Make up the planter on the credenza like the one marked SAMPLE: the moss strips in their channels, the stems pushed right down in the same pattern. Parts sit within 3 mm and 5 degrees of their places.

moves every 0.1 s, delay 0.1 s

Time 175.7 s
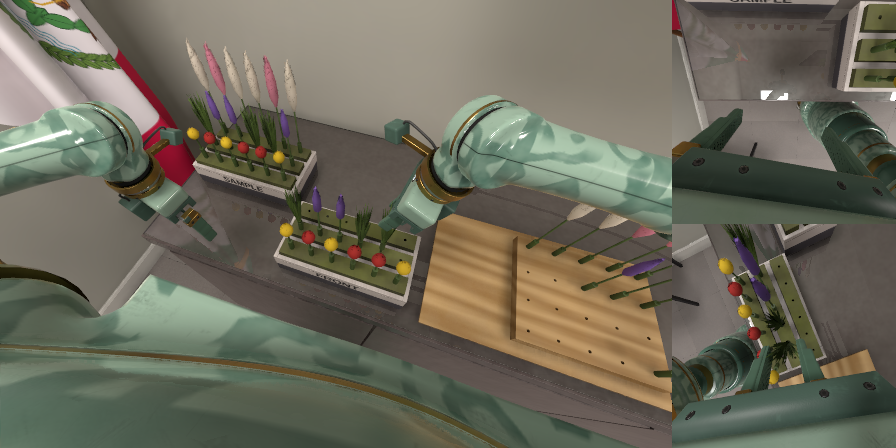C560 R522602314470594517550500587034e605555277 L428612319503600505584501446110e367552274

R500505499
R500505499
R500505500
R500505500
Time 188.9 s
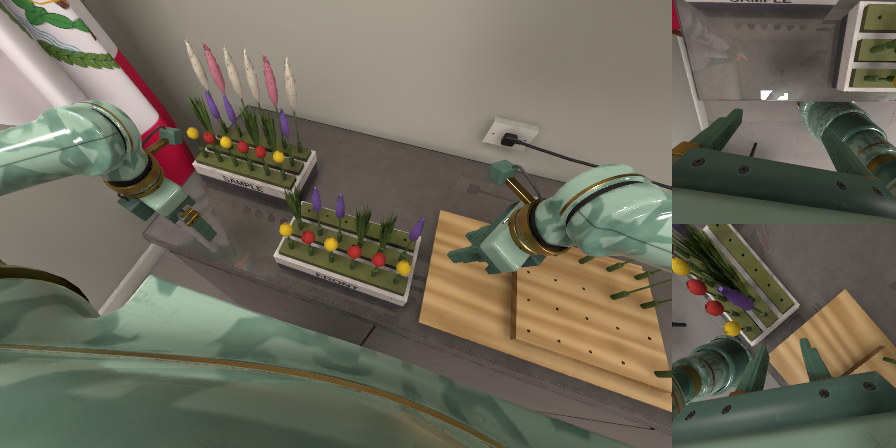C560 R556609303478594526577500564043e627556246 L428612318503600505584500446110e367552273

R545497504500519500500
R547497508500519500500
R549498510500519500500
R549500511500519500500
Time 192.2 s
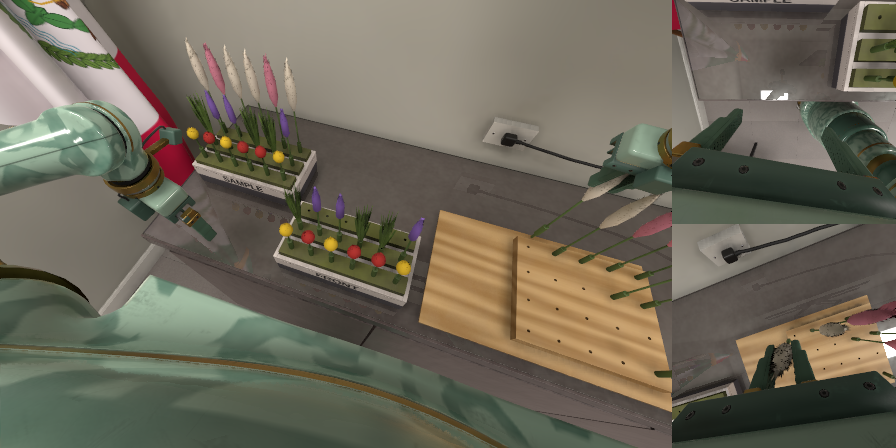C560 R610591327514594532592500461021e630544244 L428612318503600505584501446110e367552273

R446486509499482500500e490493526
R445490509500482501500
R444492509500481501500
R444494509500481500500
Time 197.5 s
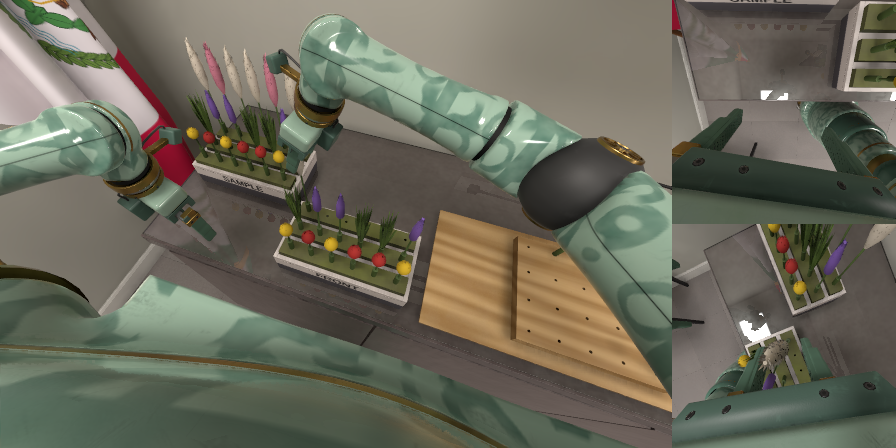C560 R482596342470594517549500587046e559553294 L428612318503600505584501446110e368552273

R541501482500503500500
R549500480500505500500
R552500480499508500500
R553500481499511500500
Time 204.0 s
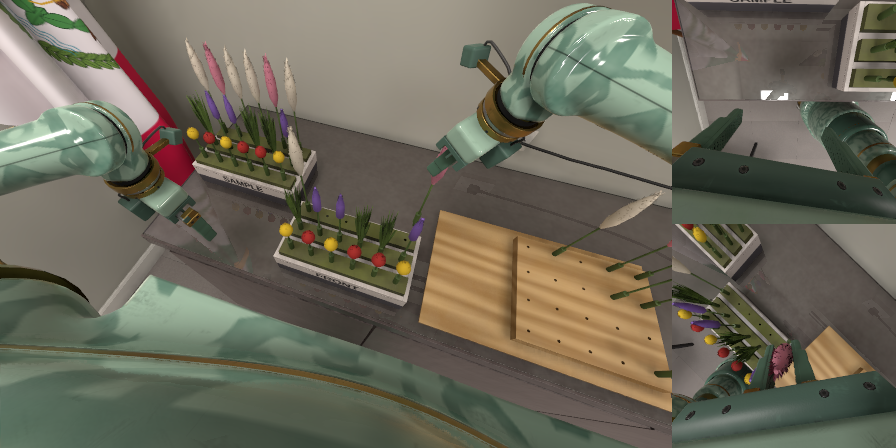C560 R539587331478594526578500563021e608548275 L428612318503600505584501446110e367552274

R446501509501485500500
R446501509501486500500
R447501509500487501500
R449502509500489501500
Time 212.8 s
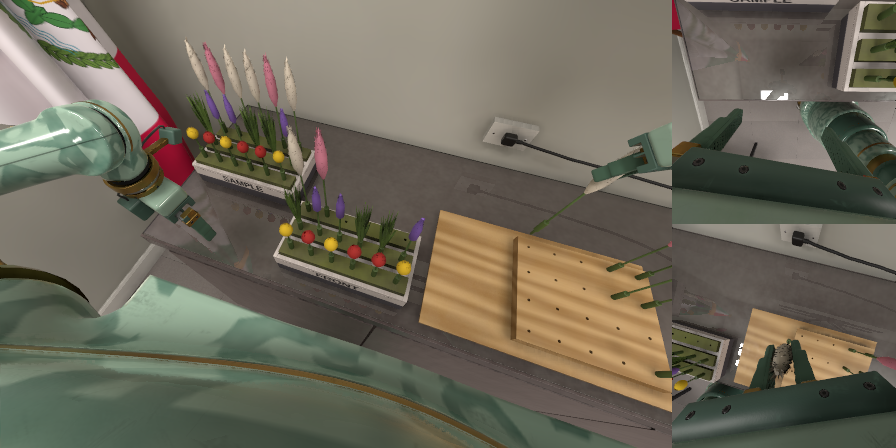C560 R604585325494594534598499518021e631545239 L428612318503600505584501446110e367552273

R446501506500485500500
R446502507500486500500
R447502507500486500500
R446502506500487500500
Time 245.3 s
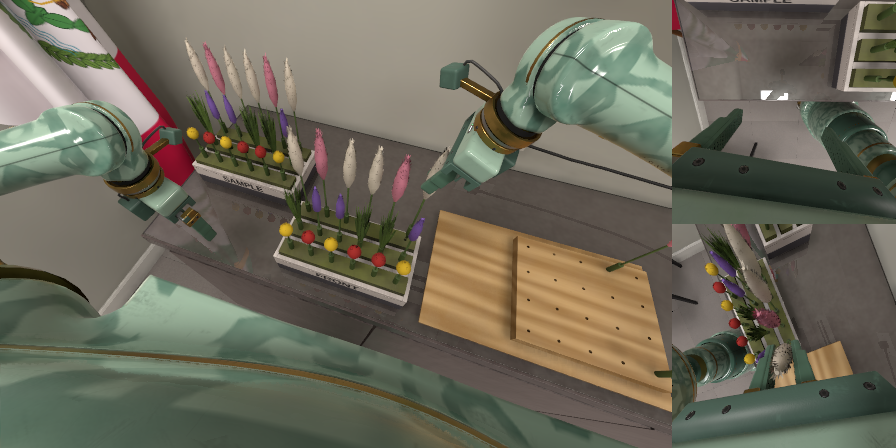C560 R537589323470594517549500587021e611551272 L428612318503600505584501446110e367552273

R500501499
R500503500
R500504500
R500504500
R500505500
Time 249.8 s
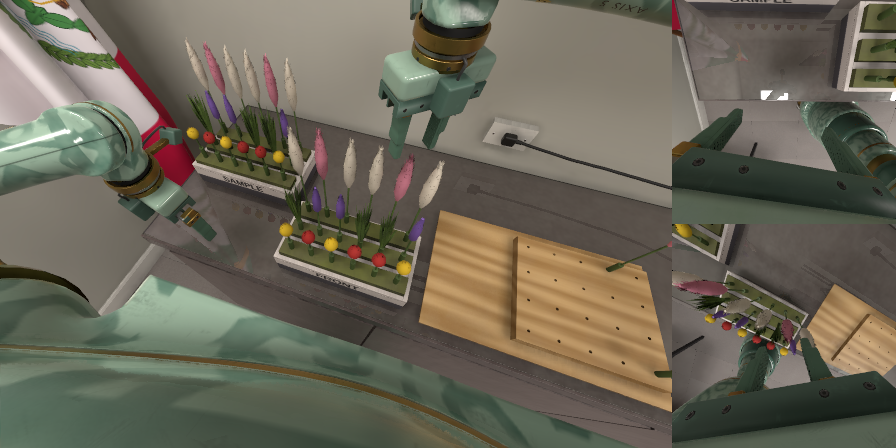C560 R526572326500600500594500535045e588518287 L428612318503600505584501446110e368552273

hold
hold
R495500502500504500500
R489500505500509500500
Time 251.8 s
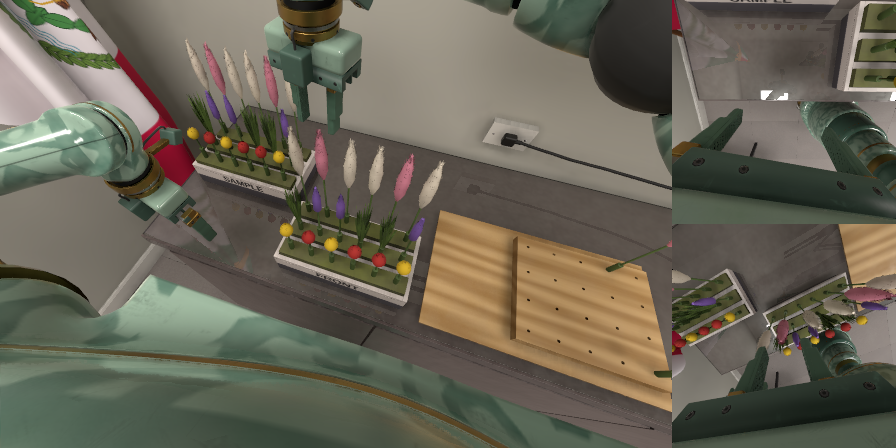C560 R491573340500600500583499445045e547517293 L428612319503600505584501446110e368552274

hold
R501499500
hold
R500501500500500500474
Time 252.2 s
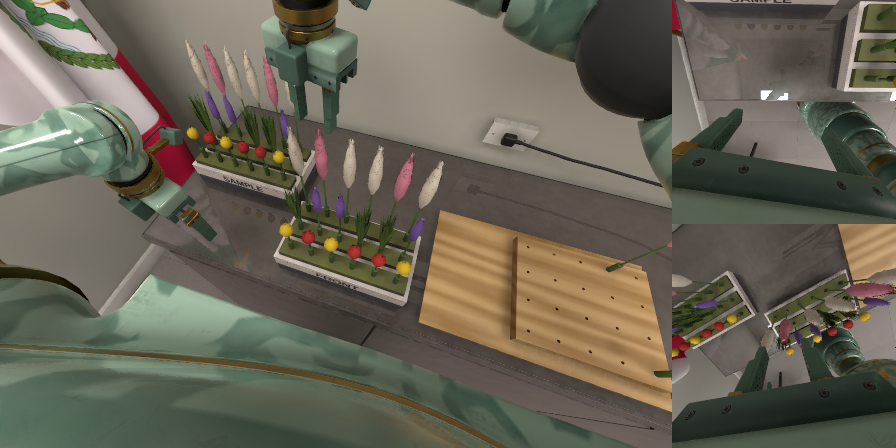C560 R491573340500600500582500443045e546518293 L428612319503600505584501446110e367552273

R501509501
R503518501
R503522500
R502521500
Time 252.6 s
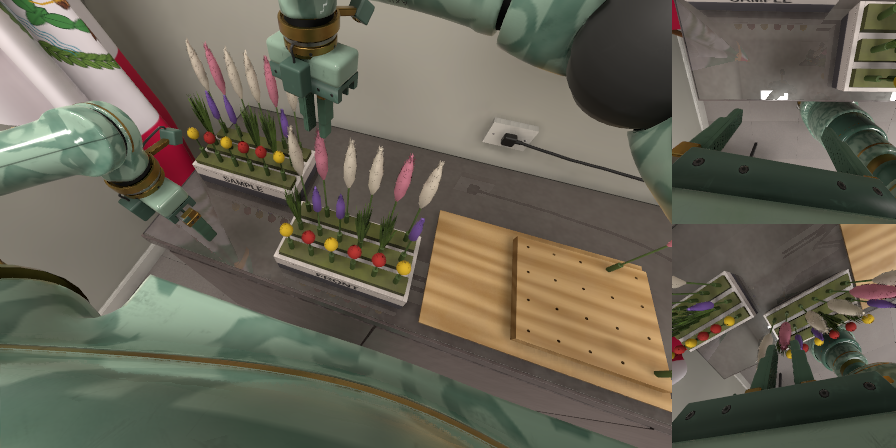C560 R492578340500600500582500443019e547520294 L428612319503600505584501446110e368552273

R502514499
R503507497
R504502497
R504500497
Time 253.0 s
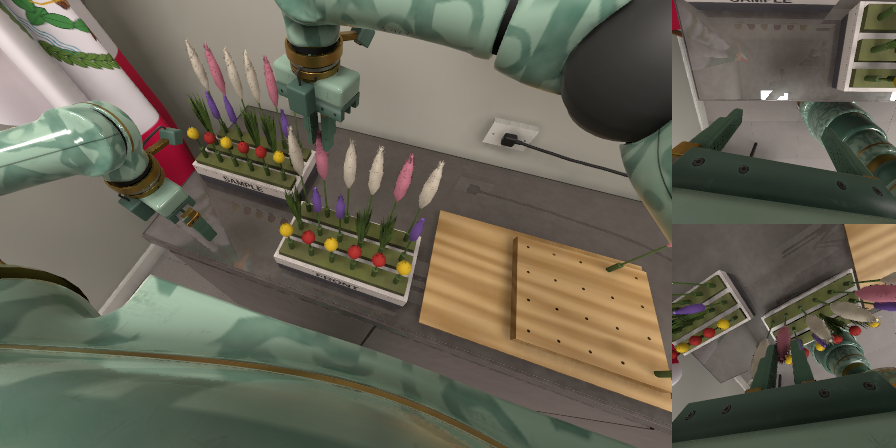C560 R493584340500600500583500443019e549523295 L428612319503600505584501446110e368552273

R504499497
R503499497
R502498498
R501496499
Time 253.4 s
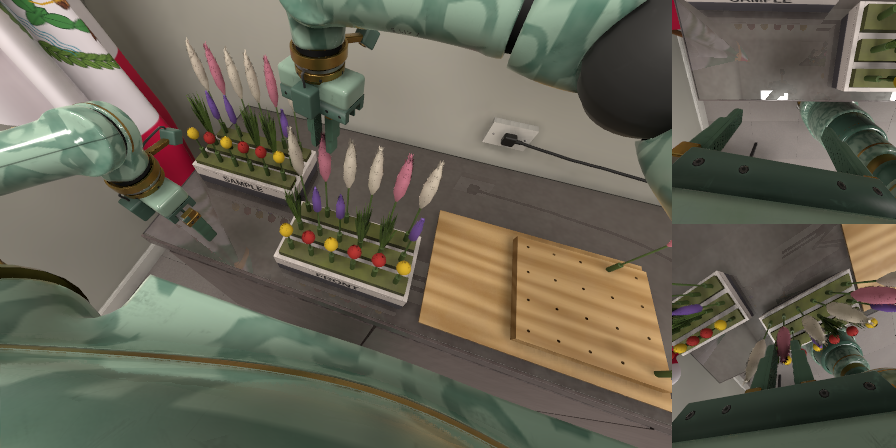C560 R494584339500600500582500443019e551523295 L428612319503600505584501446110e367552273

R500488500
R499481500
R498477500
R499477500
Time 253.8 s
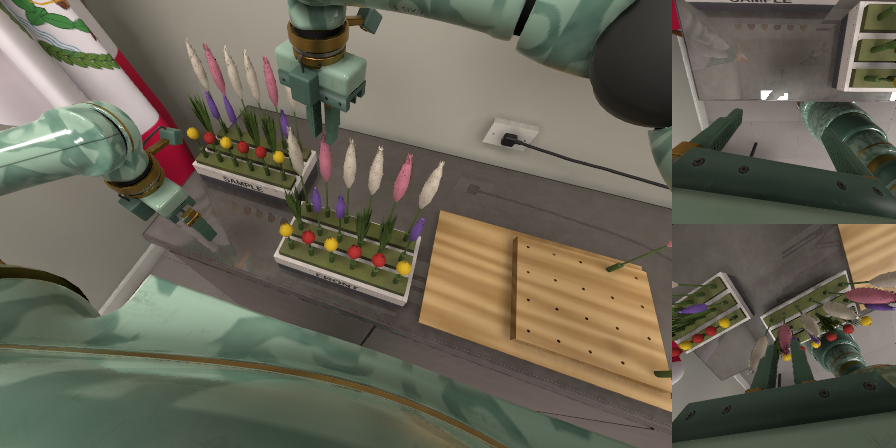C560 R494578339500600500582500443019e551520294 L428612319503600505584501446110e367552273

R500486500
hold
hold
hold
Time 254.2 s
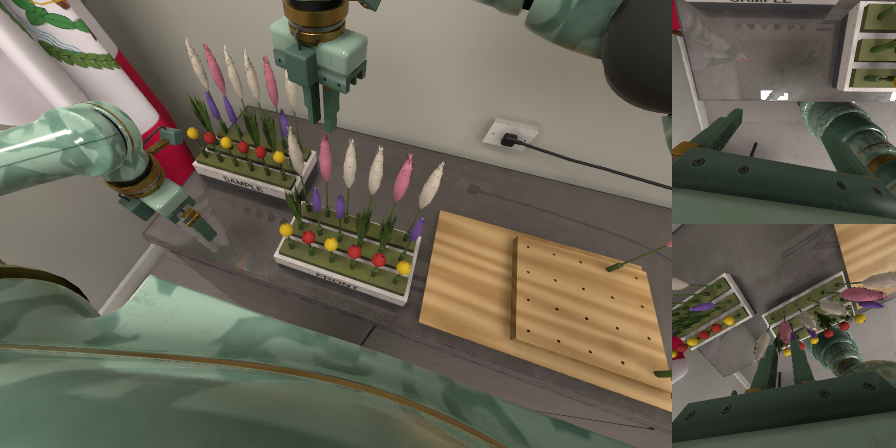C560 R494573339500600500582500443019e550517293 L428612319503600505584501446110e367552273

hold
R500499499
hold
hold
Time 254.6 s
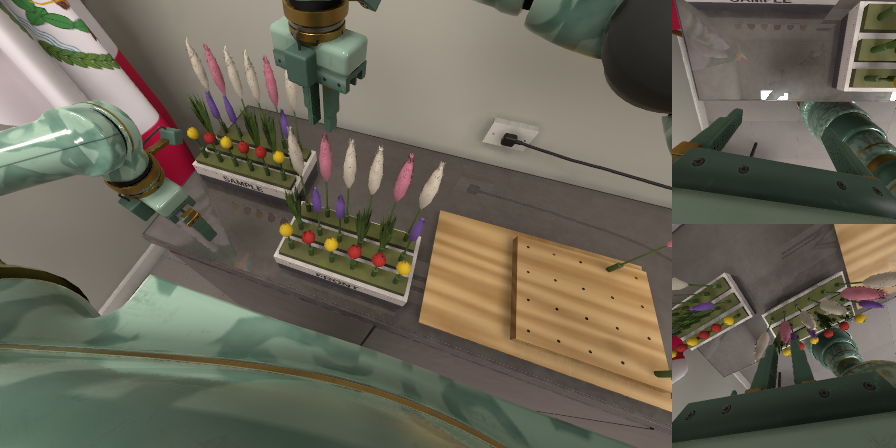C560 R494573339500600500582500443019e550517293 L428612319503600505584501446110e367552273

hold
hold
R497500500501495500525
R494500500502490500500
R494500500504487498500
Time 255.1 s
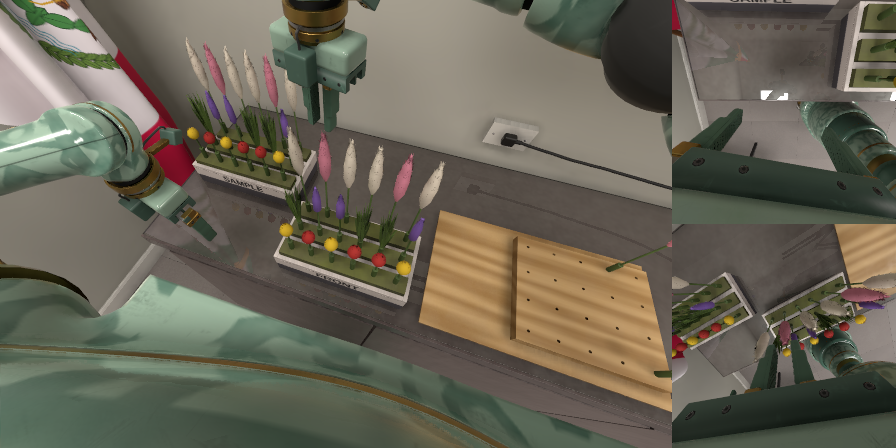C560 R493573339500600501585500448044e549517293 L428612319503600505584501446110e367552273

R494500501507485496500
R494499501508485496500
R495499501509485497500
R495499502509486498500
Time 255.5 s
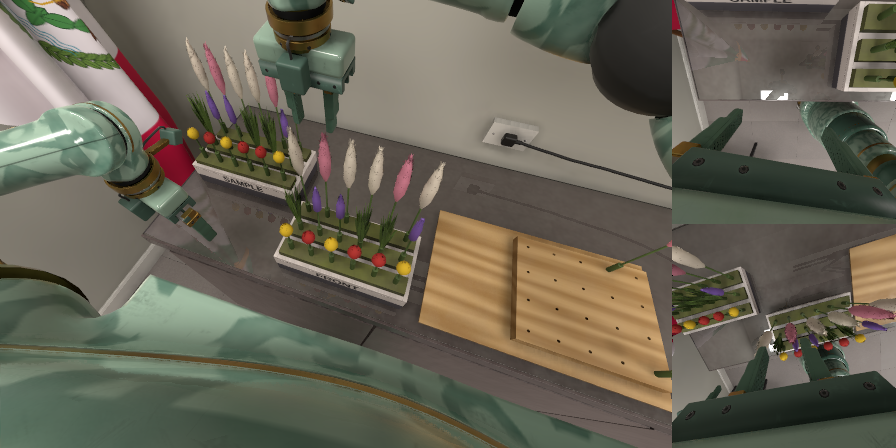C560 R490573340504599510594500465044e548517293 L428612319503600505584501446110e368552273

R494499502510486498500
R493499502510486498500
R493499502510486498500
R494499502509486499500
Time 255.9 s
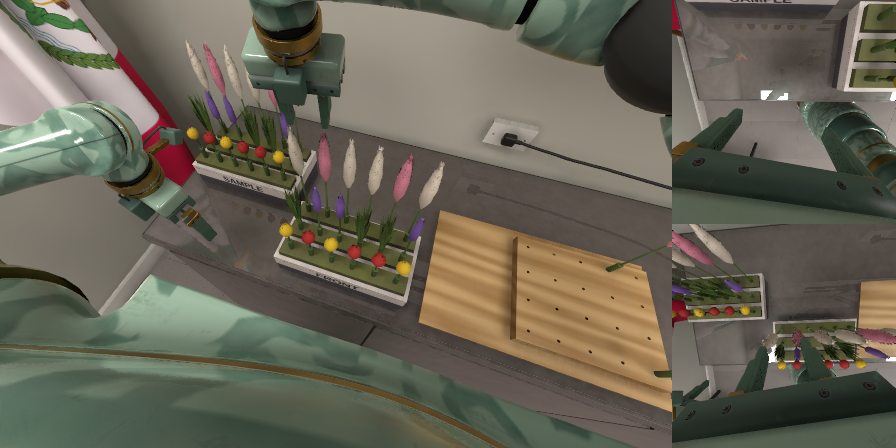C560 R487572341503597525599500487044e550517293 L428612319503600505584501446110e367552273

R494499501509486500500
R493499500510486501500
R492499500510485501500
R492500501509485501500
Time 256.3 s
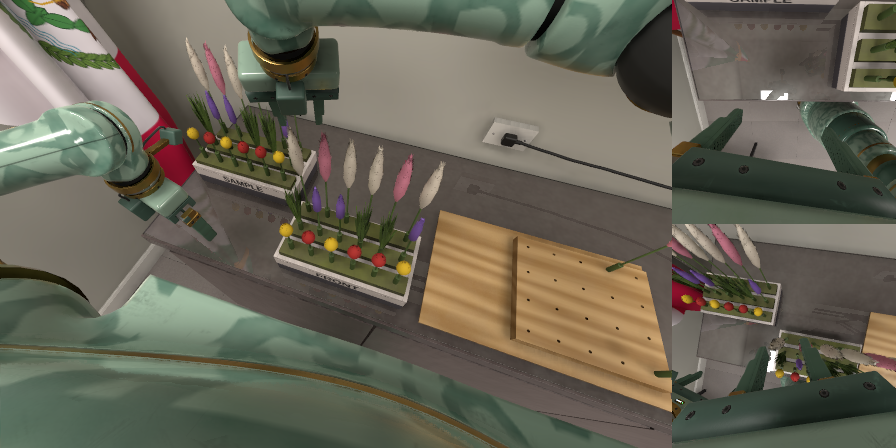C560 R484572341496592539600500509044e554519294 L428612319503600505584501446110e367552273

R492500501508486502500
R492501499505488501500
R492501498502490501500
R494501498501493500500
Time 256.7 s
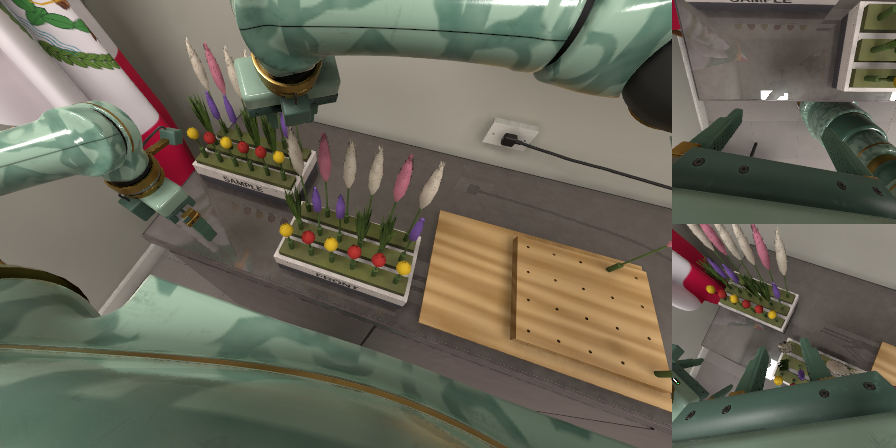C560 R481572341485587547596500530044e558522295 L428612319503600505584501446110e367552273

hold
R500500500500500500500
hold
R501501499500500500475
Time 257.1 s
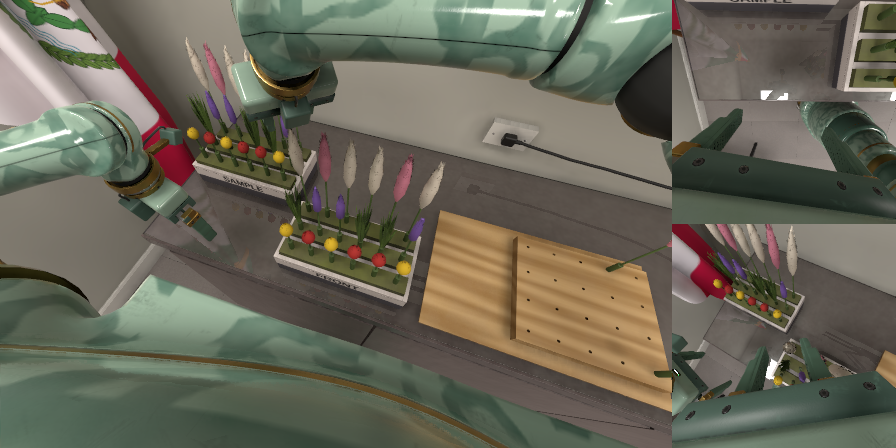C560 R479573341482586547594500535044e559524295 L428612319503600505584501446110e368552273

R501509499
R501518500
R500522500
R500521500
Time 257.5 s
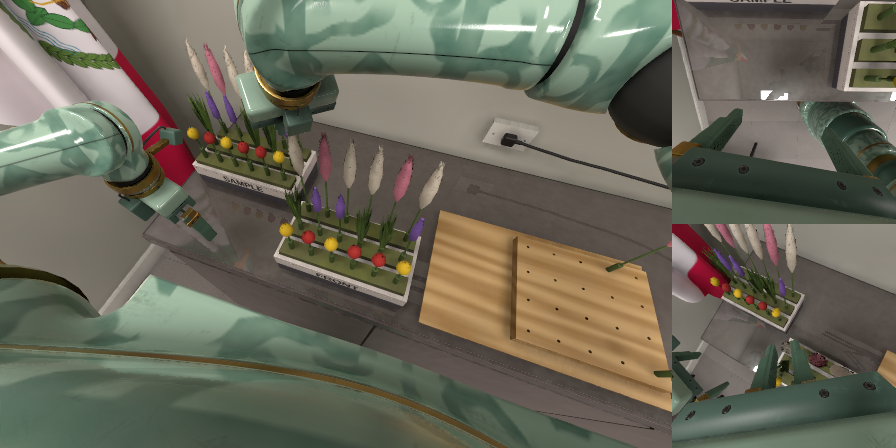C560 R480577341482586547594500535019e559526295 L428612319503600505584501446110e367552274

R502514500
R503507501
R504502501
R505500501
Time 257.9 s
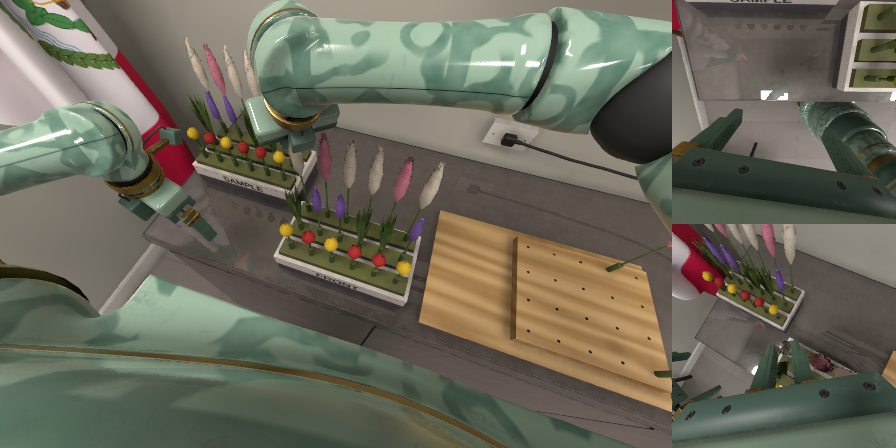C560 R480584342482586547594500535019e559530296 L428612319503600505584501446110e367552274

R504499501
R504499501
R502498500
R501496500
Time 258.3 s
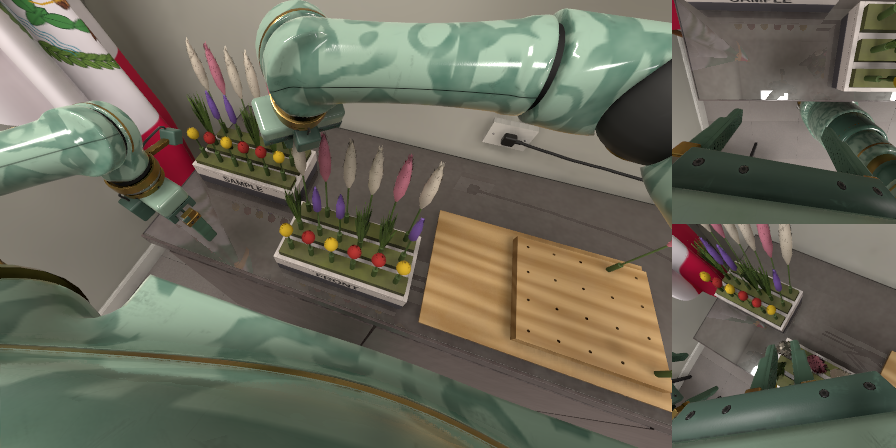C560 R482584342482586547594500535019e561530296 L428612319503600505584501446110e367552273

R500489499
R499481499
R499476499
R499477499
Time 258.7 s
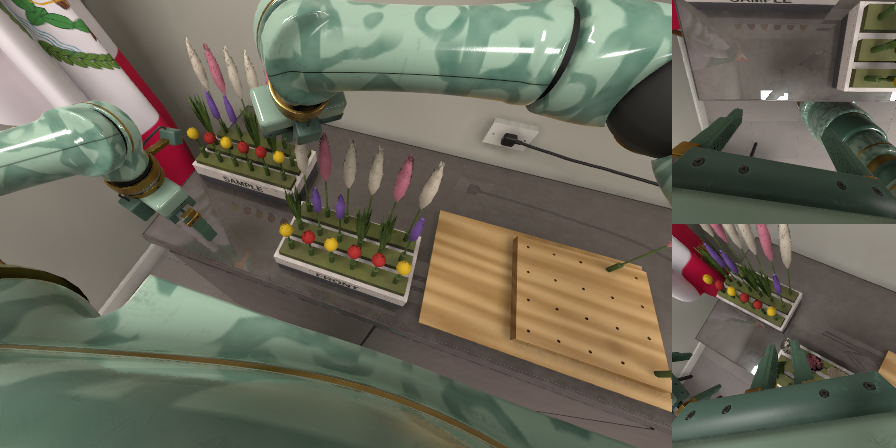C560 R482578342482586547594500535019e561526295 L428612319503600505584501446110e367552273

R499486499
R500495499
R500499500
hold
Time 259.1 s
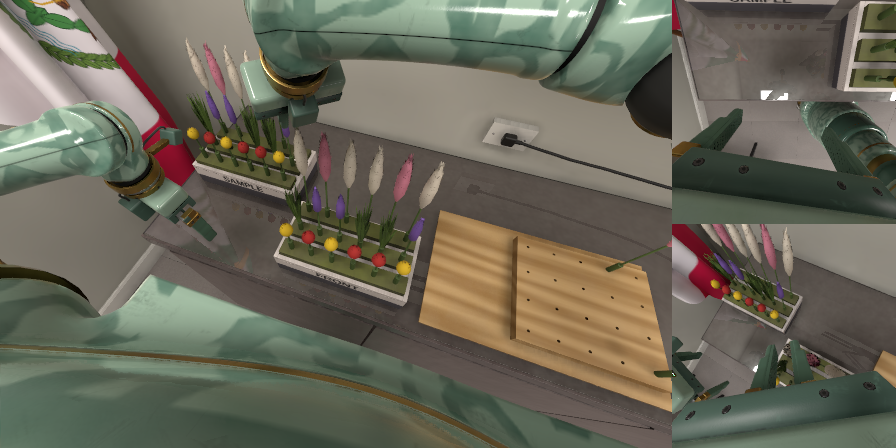C560 R482573342482586547594500535019e561524295 L428612319503600505584501446110e368552274

hold
hold
hold
hold
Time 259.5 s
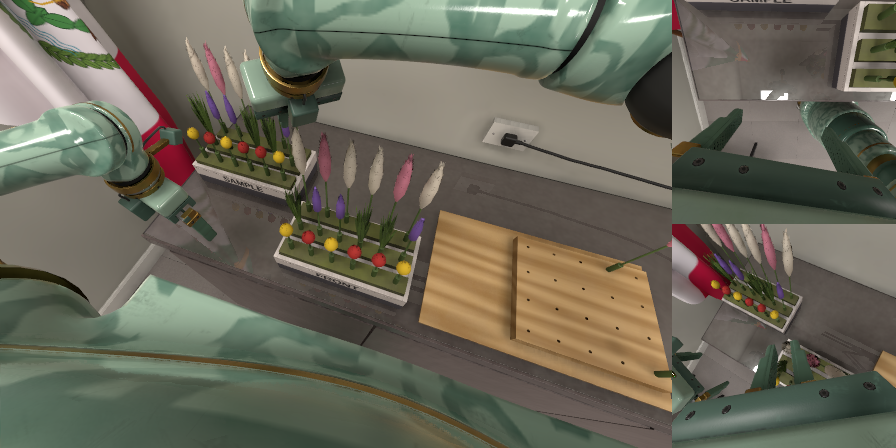C560 R481573342482586547594500535019e561524295 L428612319503600505584501446110e367552274

R509499496500500500525
R520499492
R534499487
R545500483
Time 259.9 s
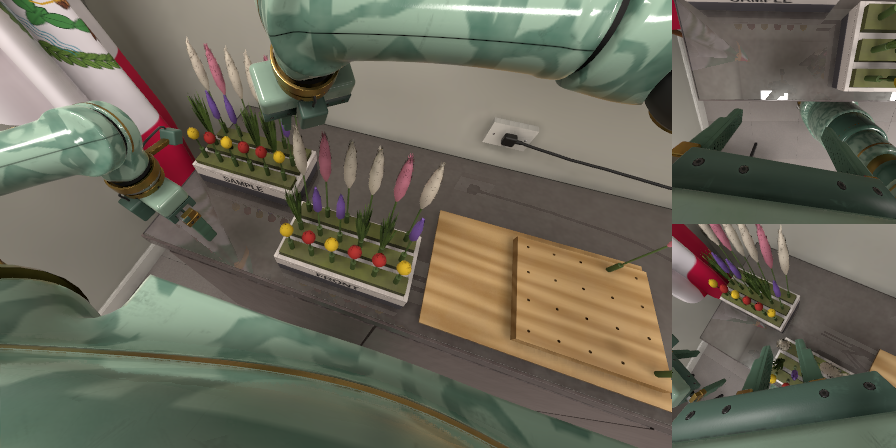C560 R486573340482586547594500535045e565523294 L428612319503600505584500446110e368552273

R550500481
R551500479
R550501479
R550501479
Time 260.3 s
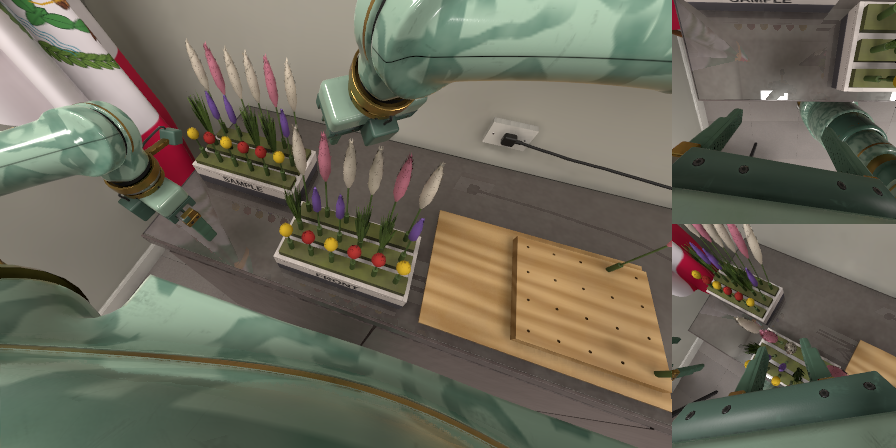C560 R506573332482586548593500535044e587522289 L428612319503600505584500446110e367552273

R551501479
R552500479
R551500479499501500500
R551500480
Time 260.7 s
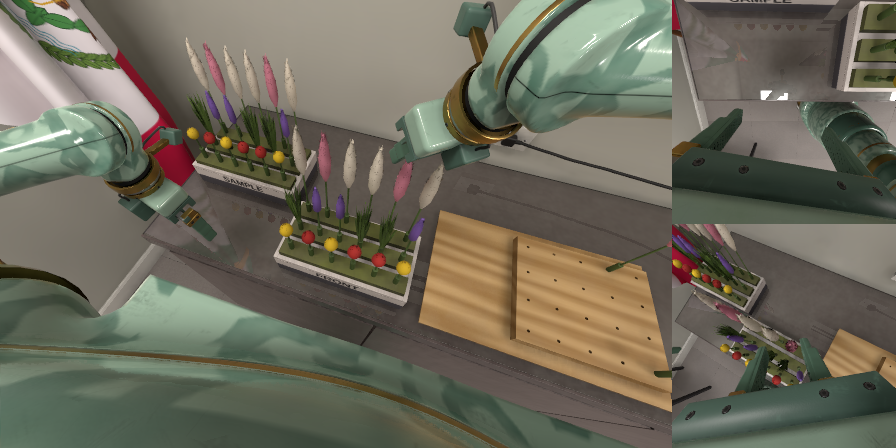C560 R529573324482586548593500535044e608523276 L428612319503600505584500446110e367552273

R551500480
R551500480
R549500481
R545500482
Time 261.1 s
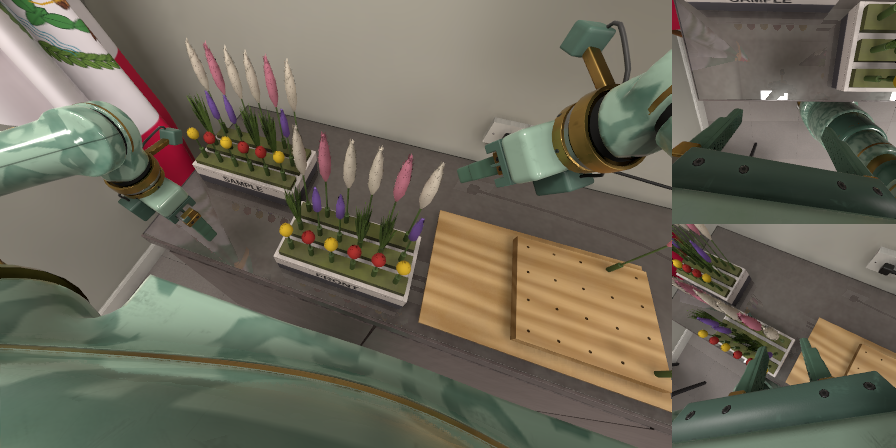C560 R551573315482586547594500535044e625527255 L428612319503600505584500446110e367552273

R534500486
R523499492
R510499497
hold
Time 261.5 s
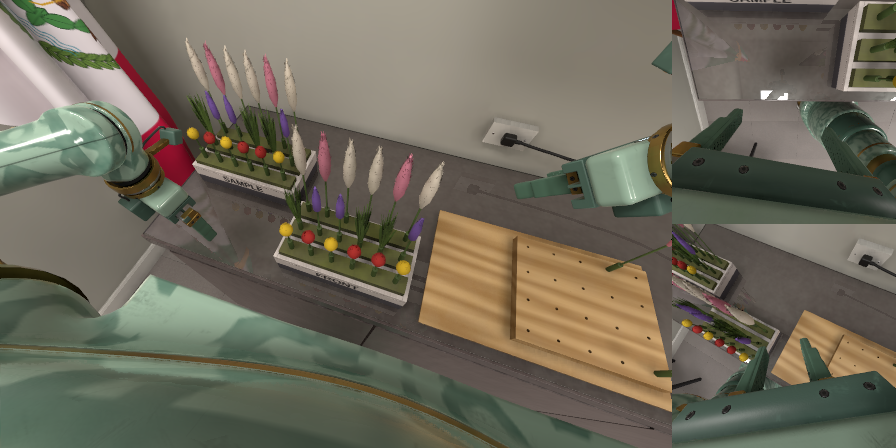C560 R566573309482586547594501535044e632530238 L428612319503600505584501446110e367552274

R500500500
hold
hold
hold
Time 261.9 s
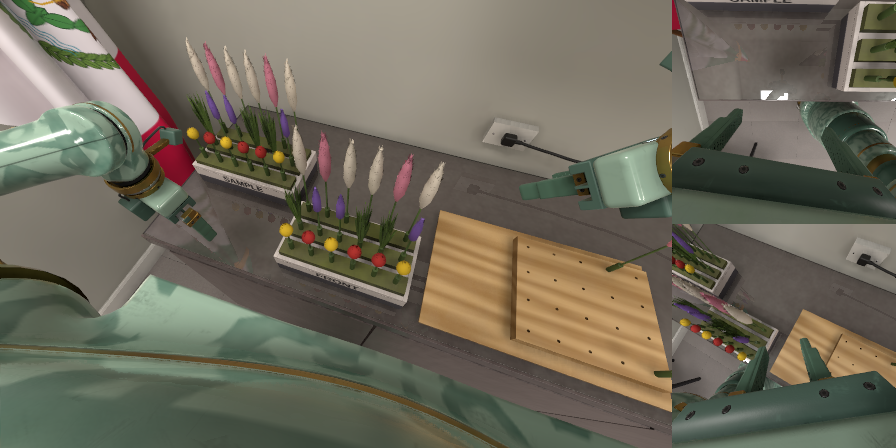C560 R567573309482587547594500535044e633530237 L428612319503600505584501446110e367552274

hold
hold
hold
hold
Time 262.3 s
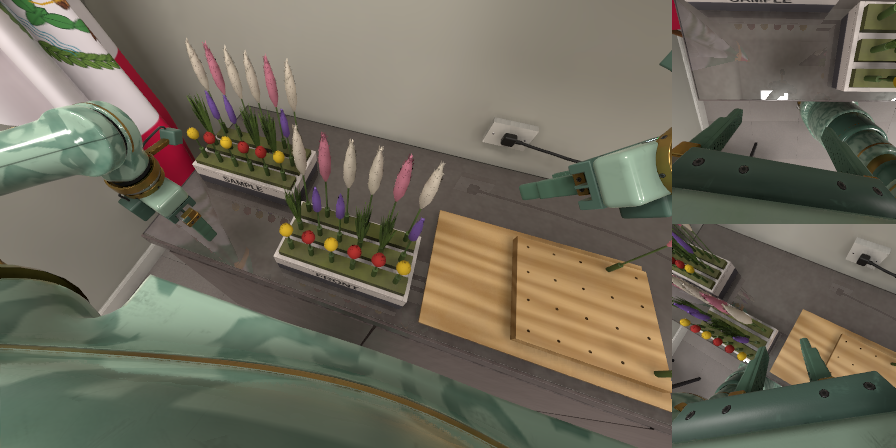C560 R567573309482587547594500535044e633530237 L428612319503600505584501446110e367552274

hold
hold
hold
hold
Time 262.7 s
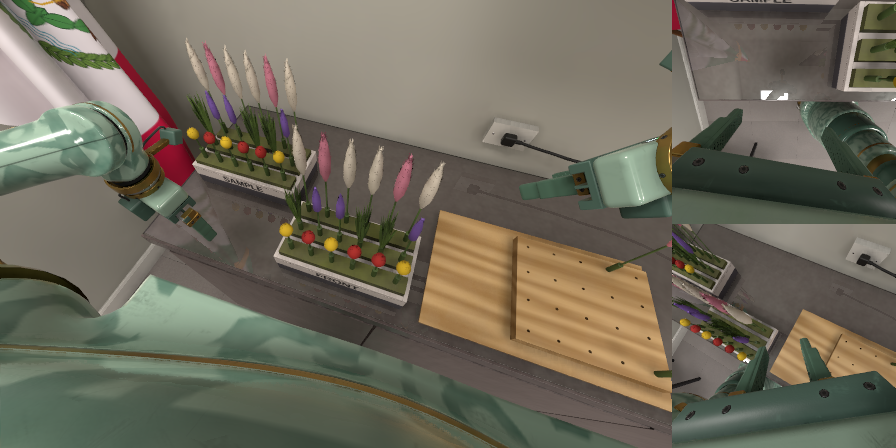C560 R567573309482587547594500535044e632530237 L428612319503600505584501446110e367552274

done
